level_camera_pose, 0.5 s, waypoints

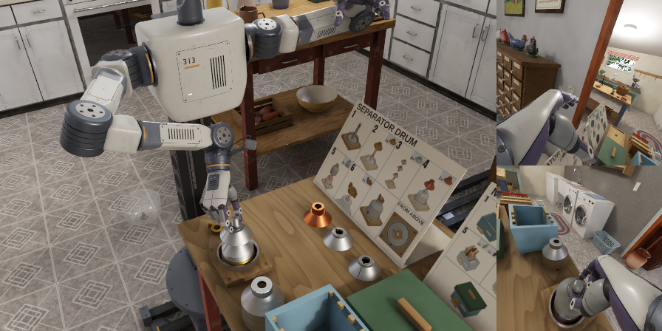R -73 774 839, 33 93 -14, -37 -1 -93, 19, tips 15 23 124, 15 69 125, 6 44 67, -10 41 60, -21 40 55. L 263 357 1124, 3 53 -85, -96 24 11, 96, tips 15 12 123, 21 -106 124, 4 -106 125, -13 -107 122, -28 -104 102. Camera 913, -3 58 82, 100 5 0
R482693460533593486463499407019t500500500i500500500m500500500r500500500l500500500 L566589531503553415404524511096t500500500i500500500m500500500r500500500l500500500

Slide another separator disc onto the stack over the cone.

R482701460533593485462499407004t500504499i500495499
